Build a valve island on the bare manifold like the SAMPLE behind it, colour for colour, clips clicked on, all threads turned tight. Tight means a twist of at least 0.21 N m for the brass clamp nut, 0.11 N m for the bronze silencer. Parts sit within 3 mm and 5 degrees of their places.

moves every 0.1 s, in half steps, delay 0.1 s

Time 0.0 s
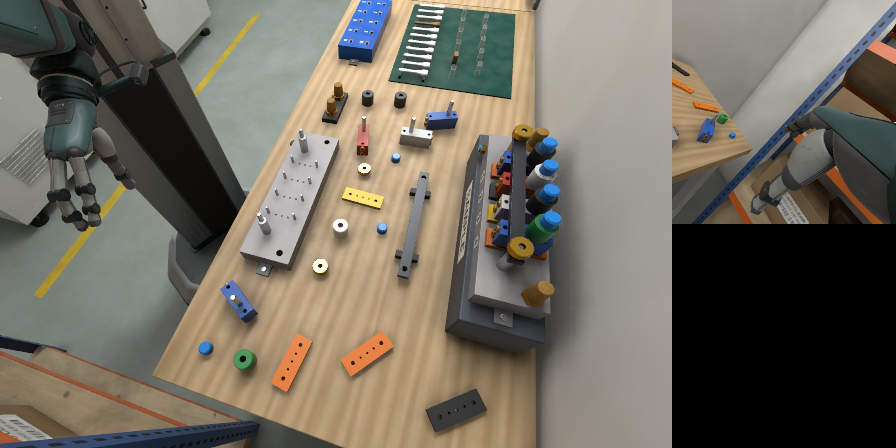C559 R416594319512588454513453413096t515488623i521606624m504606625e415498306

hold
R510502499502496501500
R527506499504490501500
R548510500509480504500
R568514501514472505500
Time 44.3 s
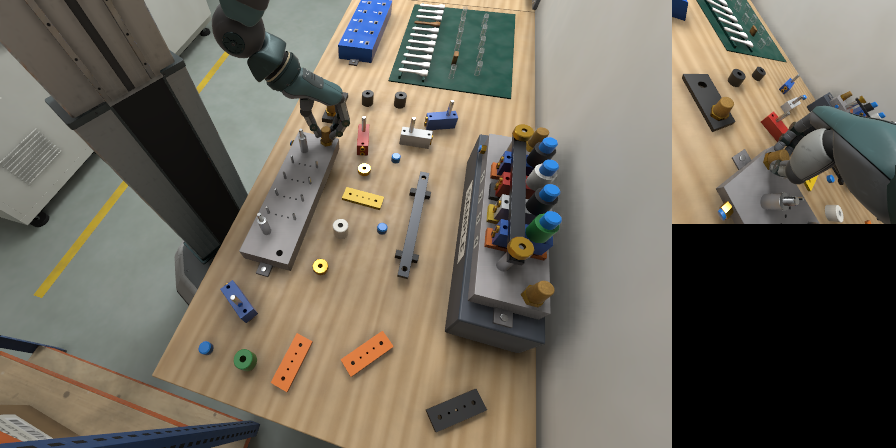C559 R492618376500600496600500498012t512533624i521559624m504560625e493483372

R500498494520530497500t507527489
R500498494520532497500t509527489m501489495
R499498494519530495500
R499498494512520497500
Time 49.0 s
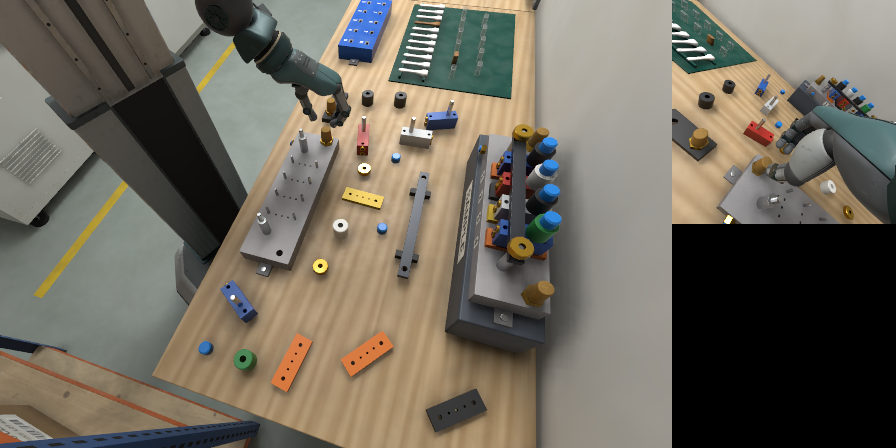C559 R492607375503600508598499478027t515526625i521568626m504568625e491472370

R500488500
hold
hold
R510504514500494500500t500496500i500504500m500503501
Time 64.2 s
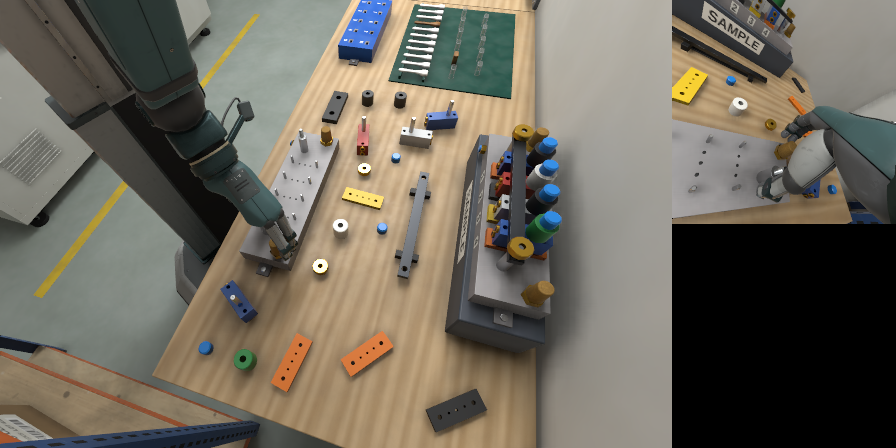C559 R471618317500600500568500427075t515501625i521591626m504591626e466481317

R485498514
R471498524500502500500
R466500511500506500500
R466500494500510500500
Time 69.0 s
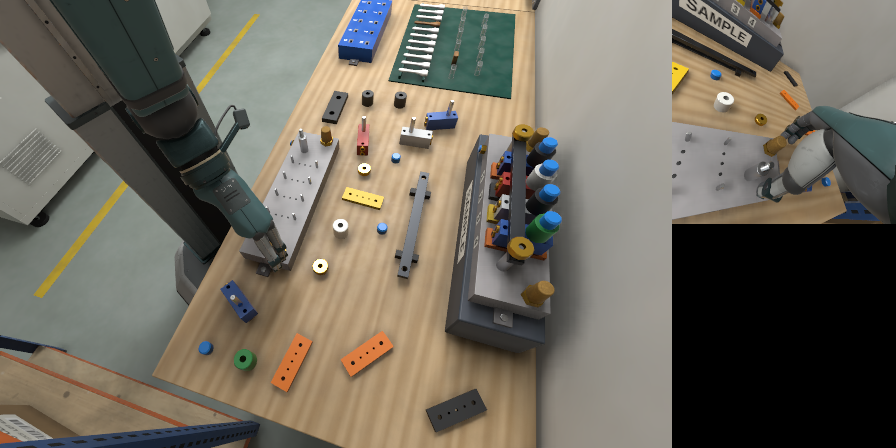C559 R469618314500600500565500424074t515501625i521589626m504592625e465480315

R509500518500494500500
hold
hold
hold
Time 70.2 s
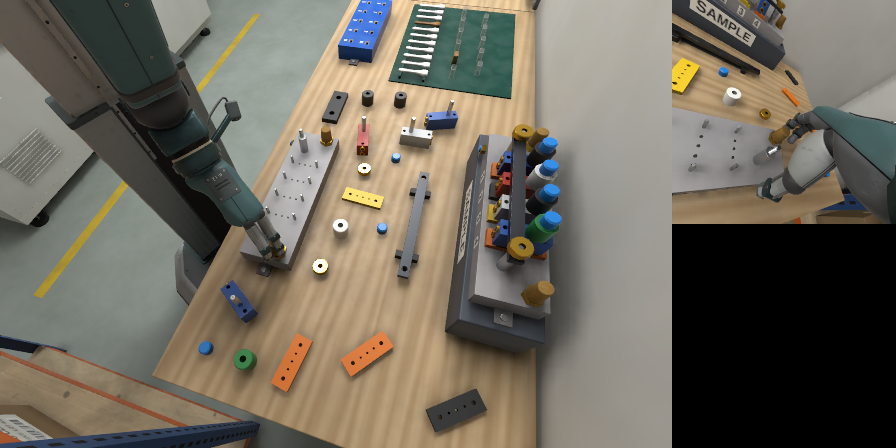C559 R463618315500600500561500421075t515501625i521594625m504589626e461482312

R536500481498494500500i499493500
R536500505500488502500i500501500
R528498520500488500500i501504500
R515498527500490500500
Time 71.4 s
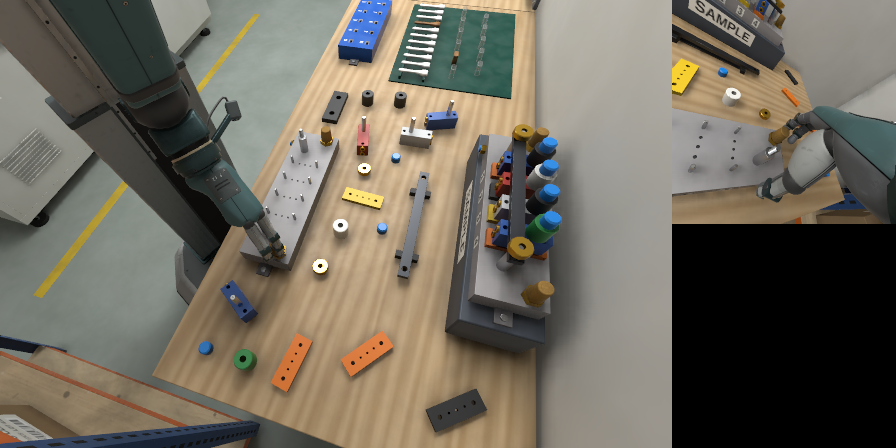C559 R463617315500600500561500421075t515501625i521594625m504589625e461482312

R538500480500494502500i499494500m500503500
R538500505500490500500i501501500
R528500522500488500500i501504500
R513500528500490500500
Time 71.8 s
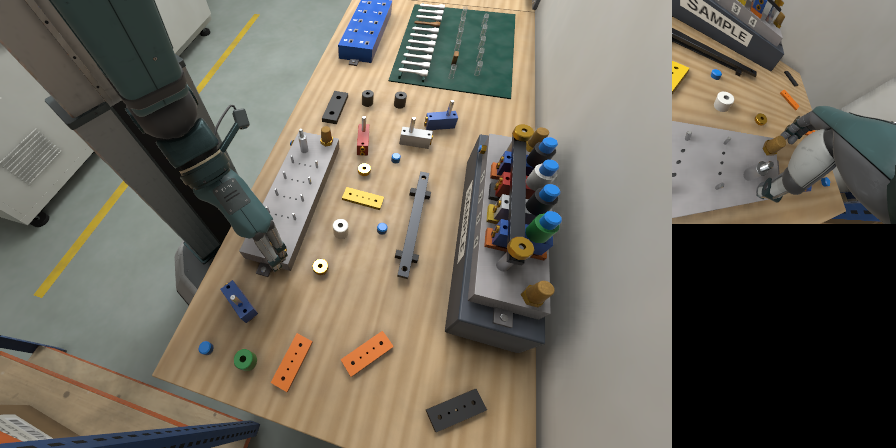C559 R469617314500600500565500424074t515501625i521589626m504591625e465480315

R492500533
R473500532
R467500515500506500500
R466500496500510500500
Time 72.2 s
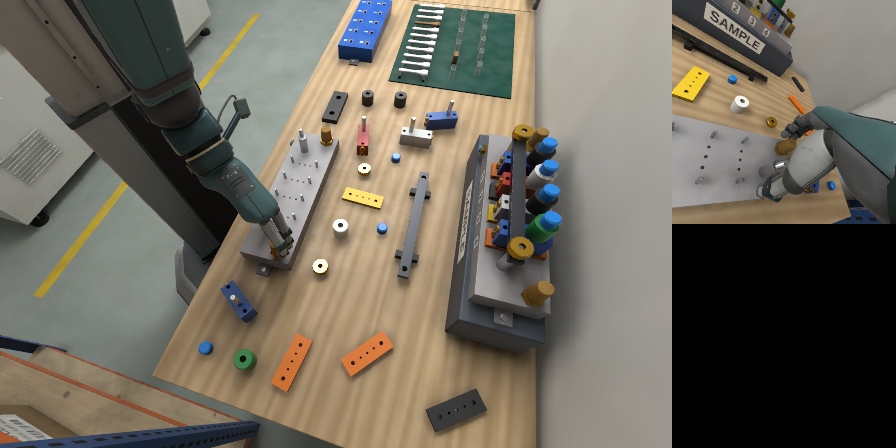C559 R467617320500600500567500426081t515501625i522594625m505601625e465482316

R463500485500514500500m499489500
R466500480502514500500i496492501m500488500
R490500469i495486502m500495500
R518500465500502500500i497485501m500501500
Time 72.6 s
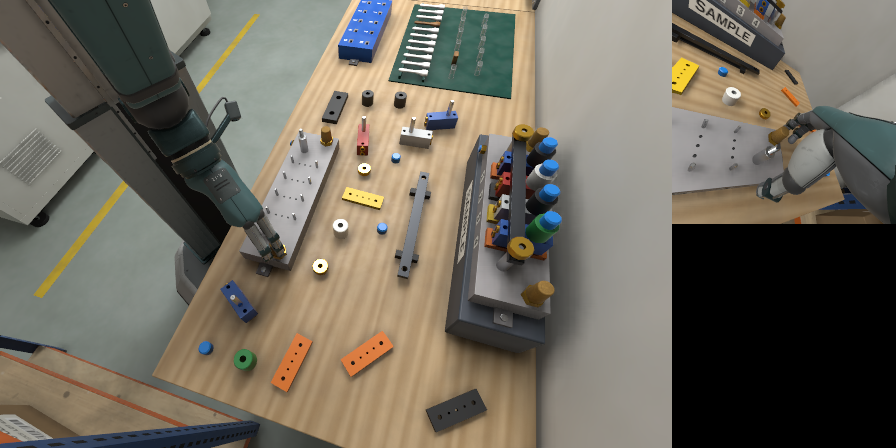C559 R463617316500600500561500421077t515501625i521598625m504589625e461482312

R536500481500494500500i499495500
R538500505500488500500i500502500
R528498522500488500500i501504500
R515498527500490500500
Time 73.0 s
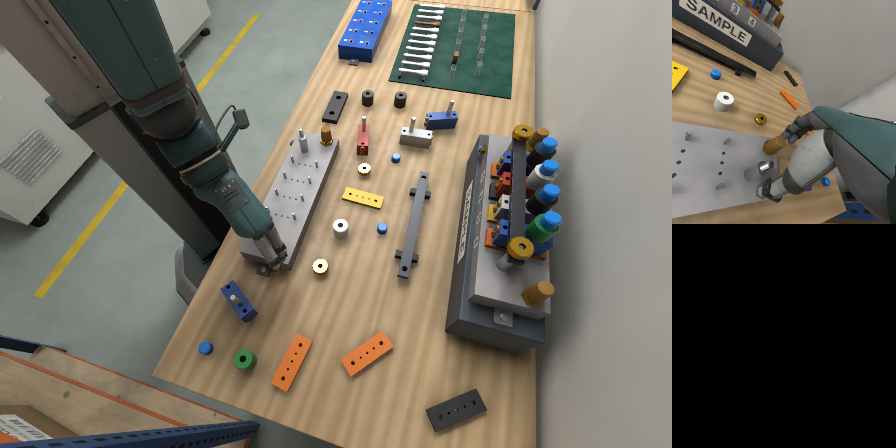C559 R470617315500600500566500425074t515501625i520591625m504591625e465480315

R492500533
R473500532500500500500
R466500513500506500500
R466502494500510500500
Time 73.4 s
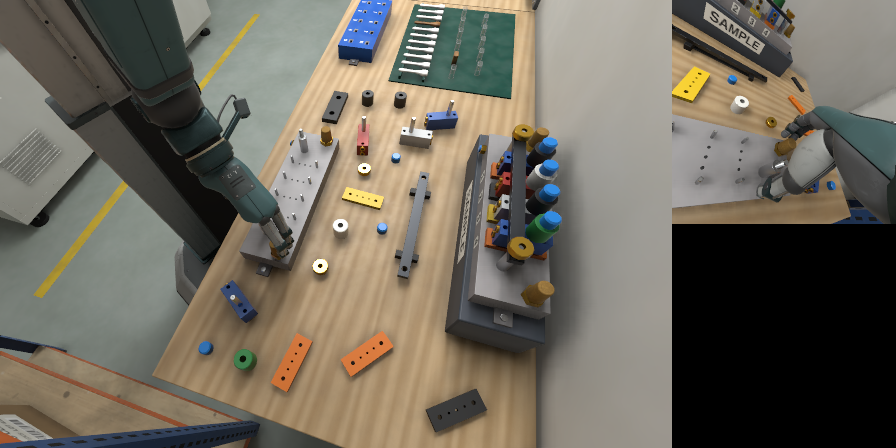C559 R467617319500600500567500425081t515501625i522594625m504600625e465482316

R464502486502512500500m500489501
R466500480502514501500i496492501m500490500
R490500469i495486502m500496500
R520500464500502500500i497485502m500501500
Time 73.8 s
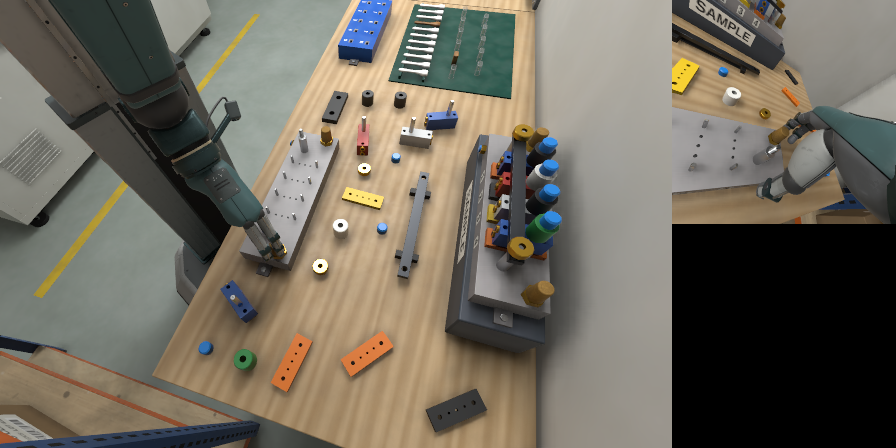C559 R463617315500600501561501421075t515501625i521593625m504589625e461482312

R538500480498494500500i499495501
R536500505500490500500i501501500m500502500
R526498522500488500500i501503500
R517498527500490500500i501503500
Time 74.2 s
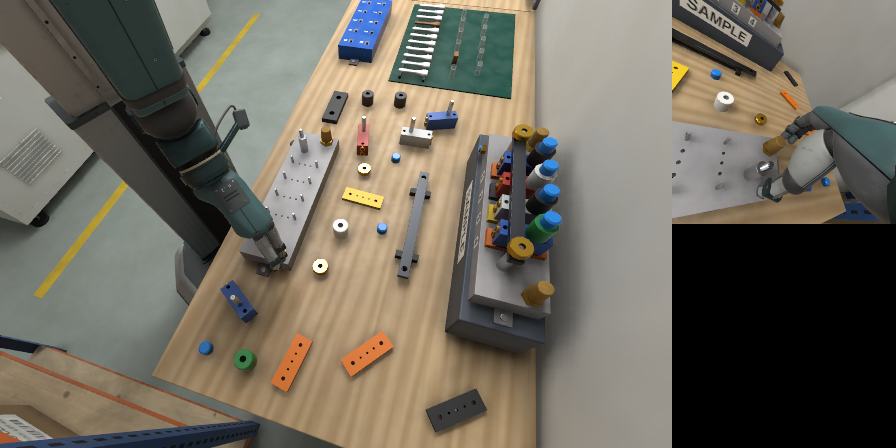C559 R469618314500600500565500424074t515501625i521589626m504591625e465480315

R508500516500494500500
hold
R502500501
hold
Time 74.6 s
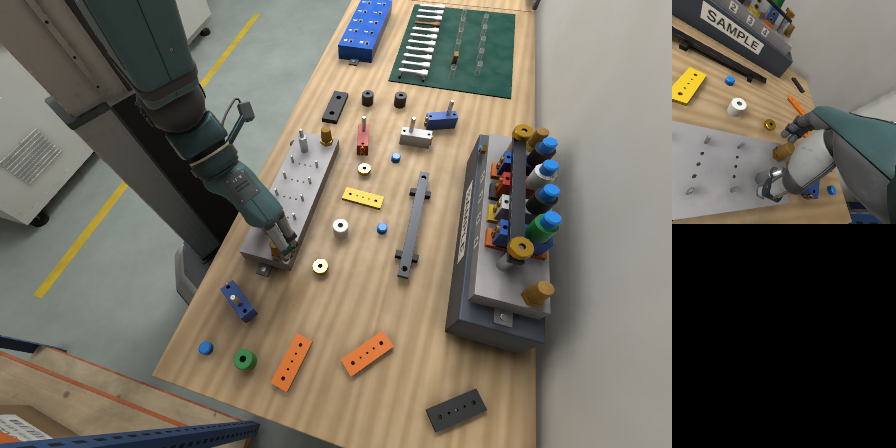C559 R471617317500600500568500427075t515501625i521592626m504592625e466480317

R497500503
R484500517
R469500526500502500500
R466500513500506500500
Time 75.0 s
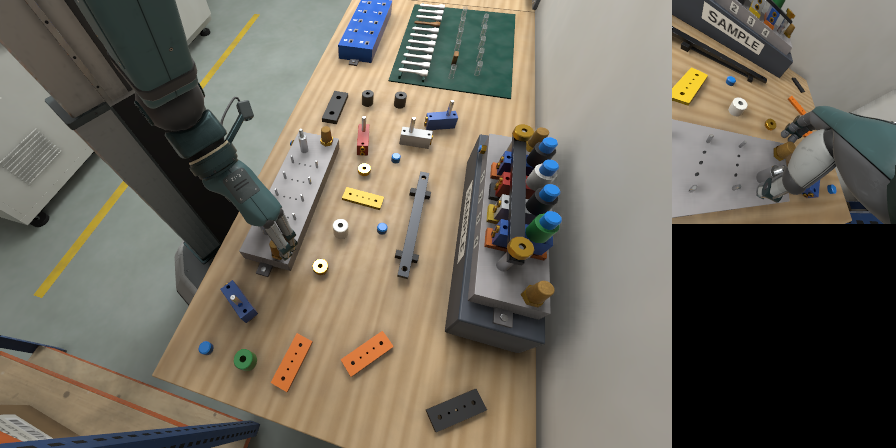C559 R469617319500600500568500426077t515501625i521592626m504595625e466481316

R466500496500510500500m500493500
R463500485500512500500m499488501
R466500480502514500500i496494500m500487500
R488500470i495487502m500494500
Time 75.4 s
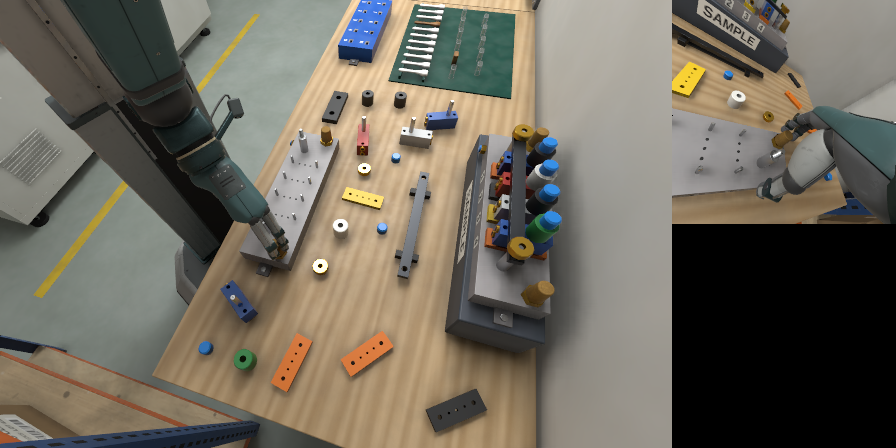C559 R464617318500600500563499423081t515501625i526603624m504592625e462482313

R518500465500502500500i495484502m500501500
R536500481500494500500
R536500505500488502500i500500499
R528500522500488500500i501504500m500501500
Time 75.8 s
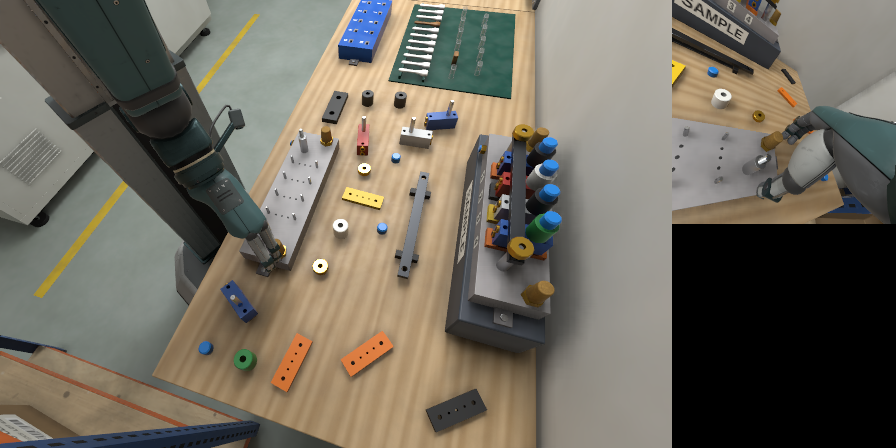C559 R469618314500600500564501424073t515501625i520588625m504591625e463480314

R515498527500490498500
R492500533i501502500
R471500532500500500500
R466500513500506500500
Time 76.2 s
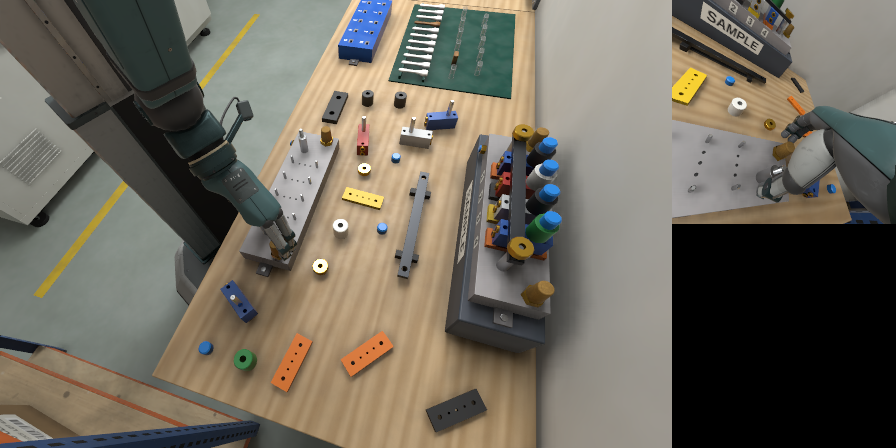C559 R468617320500600500567499426078t515501625i521592625m504598625e466482316

R466500494502510501500
R465500484502512501500m500487500
R466500480500514500500i496494501m500487500
R488500470i495488502
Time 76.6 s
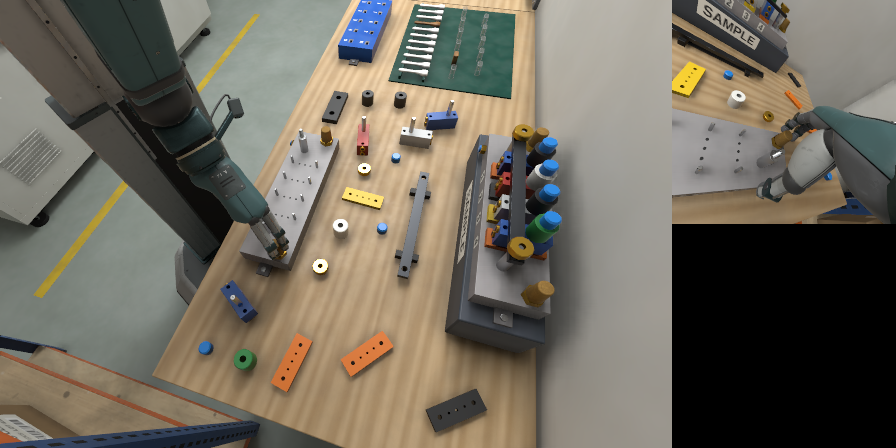C559 R464617317500600500563500422080t515501625i525603623m504590625e462482313

R516500465500502500500i495484502m500501500
R536500481500494502500m500503500
R538500505500490502500i499500500m500503500
R528500520500490500500i501503500m500502500
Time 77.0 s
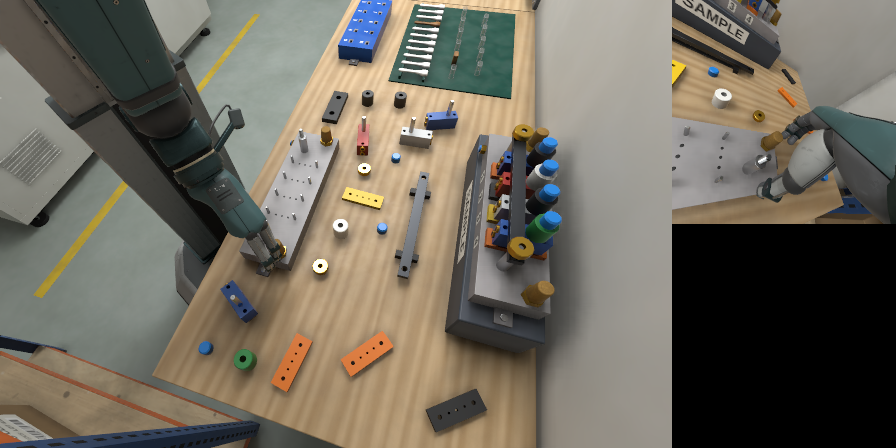C559 R469618314500600500564501424073t515501625i520588625m504591625e463480314

R513500528500490498500i501504500
R492500533
R473500534500500500500
R466500513500506500500
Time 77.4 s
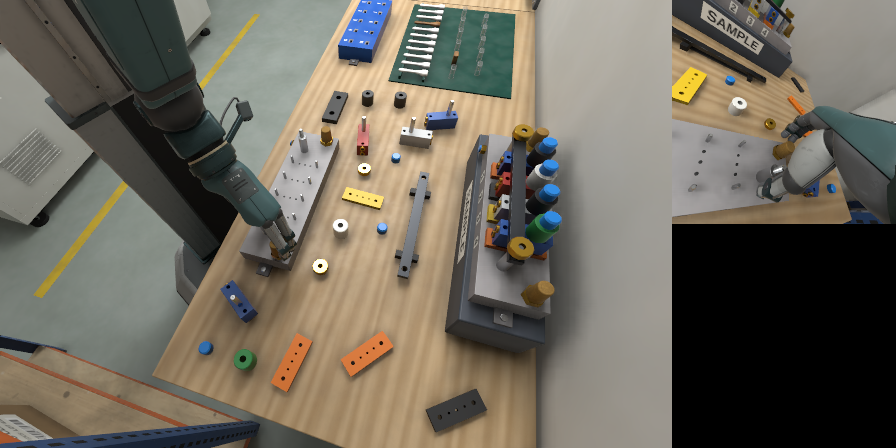C559 R469617319500600500568500426077t515501625i521592625m504595625e466482316

R466500494500510502500m500493501
R465500484502512501500m499487501
R466500480502514500500i496493501m500487501
R487500466i492490502m501491500
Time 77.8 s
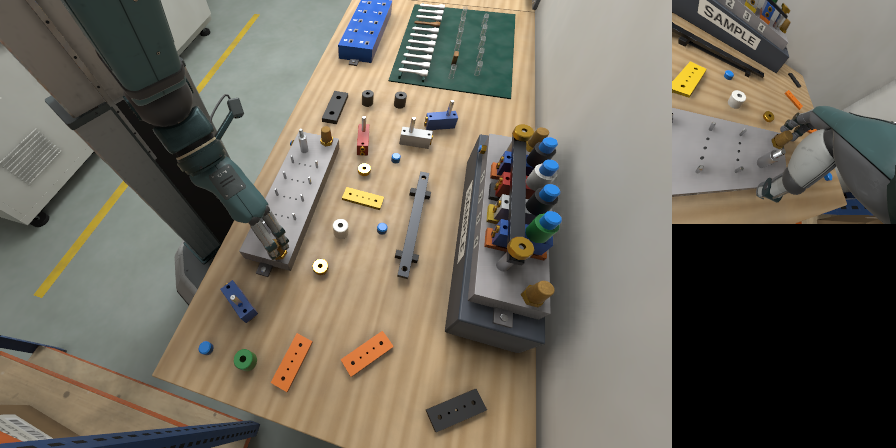C559 R465617319500600500564500423080t515501625i530601624m504592626e463482313

R510500456500504500500i489485502m501500500
R527500475500496500500i494486501m500503500
R534500504500490500500i499498500m500504500
R528500522500490500500i501503500
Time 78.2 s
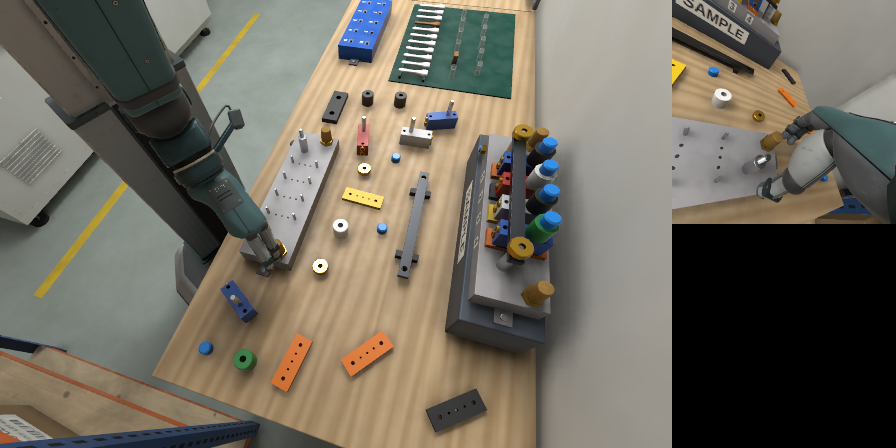C559 R468617313500600500564500423072t515501625i519587626m504590626e463480314

R515500527500492500500i502505500
R491500531
R473500532
R467500515500506500500
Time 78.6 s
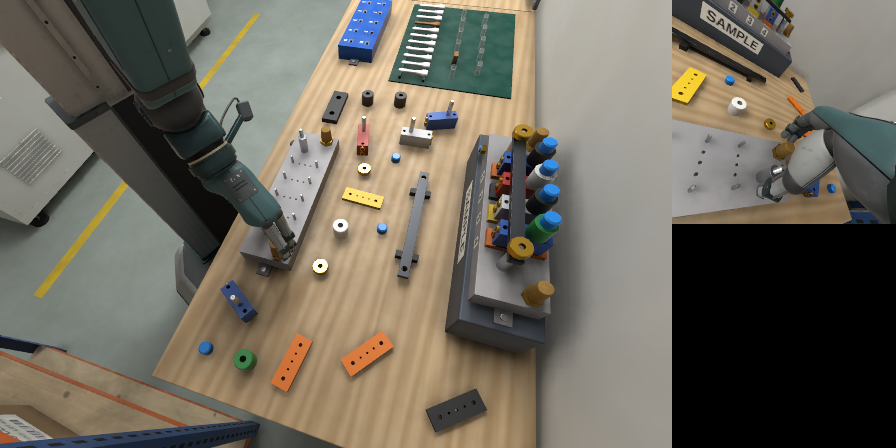C559 R469617319500600500567500426077t515501625i521592626m504595626e466482316

R466500496500510500500m500493500
R465500484502512501500m499487500
R466500478502514501500i496496500m499485500
R487500464i492493501m500488500
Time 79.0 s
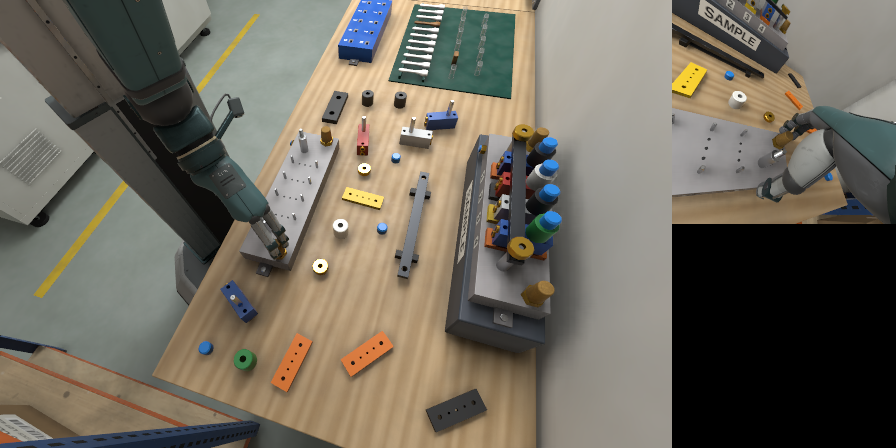C559 R465617319500600500564500423080t515501625i532598625m504595625e463482314

R511500452500506500500i487491501m500496500
R521500462500500500500i485492501m500503500
R525500494500494500500i493495500
R526500520500490500500i500501500m500504500
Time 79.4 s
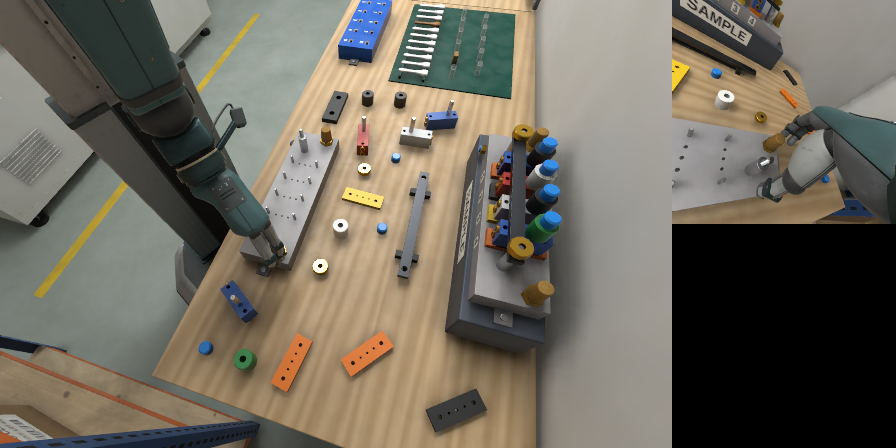C559 R469617314500600501565501424073t515501625i519589626m504590625e463480314

R519500526500492500500i502503500
R506500515500496498500
R501500504500498498500
Ri501501500
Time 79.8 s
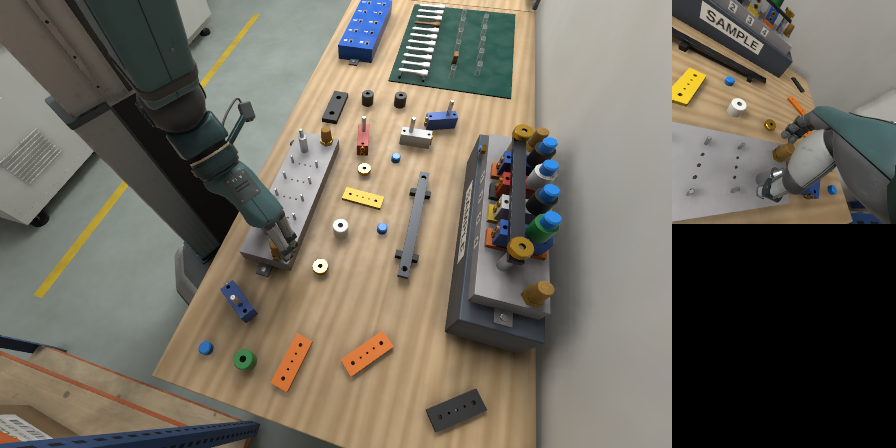C559 R471617317500600500568500426075t515501625i520591626m504592625e466481317

hold
R497500503
R483500515
R469500524500502500500
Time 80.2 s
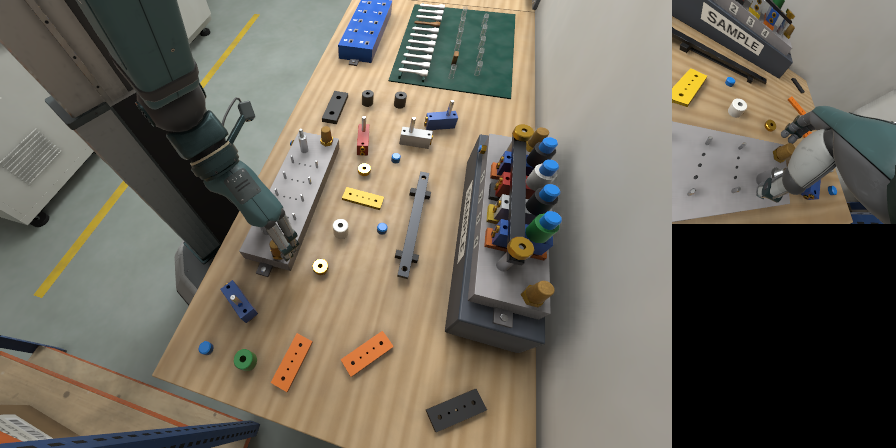C559 R471618318500600500568500426075t515501625i521592626m504592625e466481317

R466500513500506500500
R468500496500510502500m500493500
R475500492i499499500m499487501
Ri496497500m500486501
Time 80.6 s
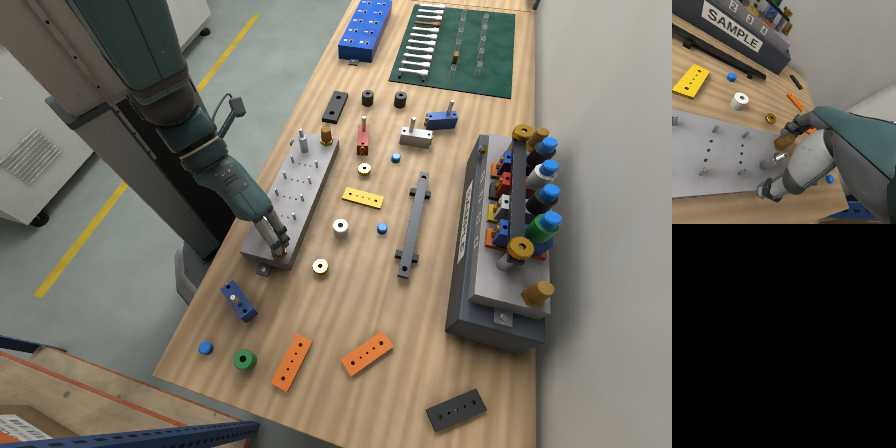C559 R466617319500600500565500424081t515501625i527595625m503600625e464482315

Ri494495500m501486500
R486500495i493494500m501485500
R488500495t500505500i492491500m501495500
R501500487502504500500t500511500i493485500m501499500
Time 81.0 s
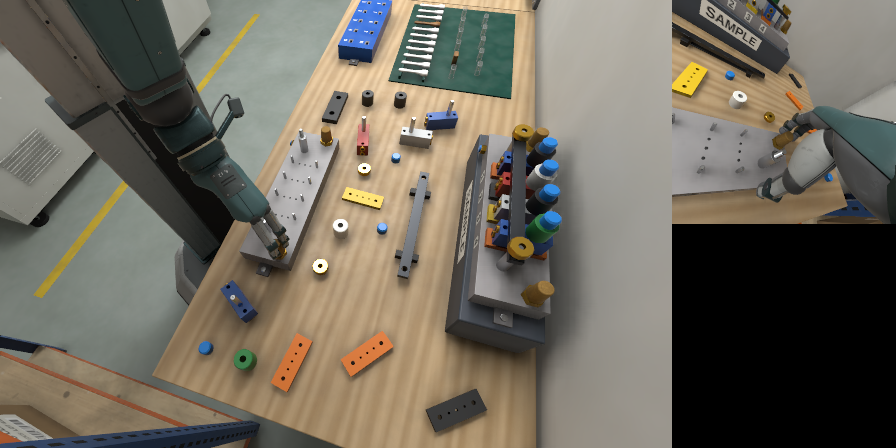C559 R466617319500600500566500425079t515502625i527594625m503598625e464482315

R515496478502502500500t500511500i494486500m501500500
R517480477t500510499i495486500m501501500
R508462482500500500500t500510500i496487500
R503452487498498500500t500498500i498491500
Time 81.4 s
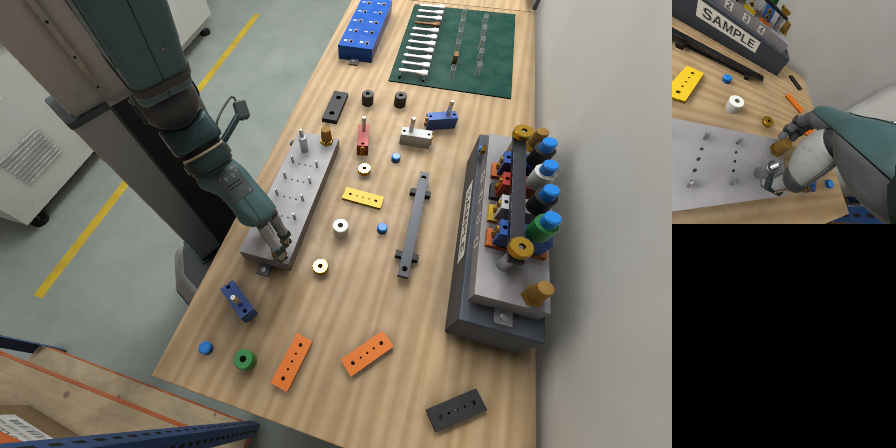C559 R469614316500600500566500425063t514511624i522579625m504598625e464477316

R506456490497494503500t501505500i499498500m500497501
R510474491491484506500t501505499i500501499m500495500
R514490488486474512500t501509499i500499499m500494500
R514500488485470514500t501509499i500496500m500494500
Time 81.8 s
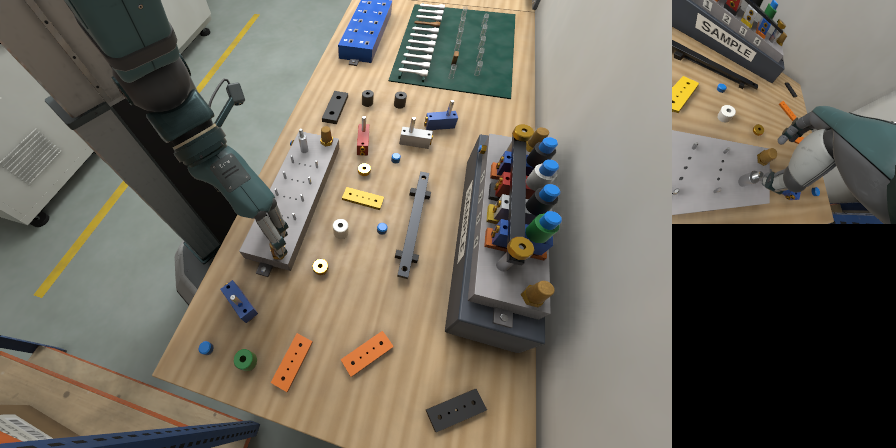C559 R470608314497600496572499431054t515517624i521576625m504595625e464470317

R516502488484472512500t500502501m500491500
R512512491490480509500t500501501i500497501m500488500
R507524496493488506500t500501501i500496501m500488500
R502532500497494503500t500503500i500497500m500488500
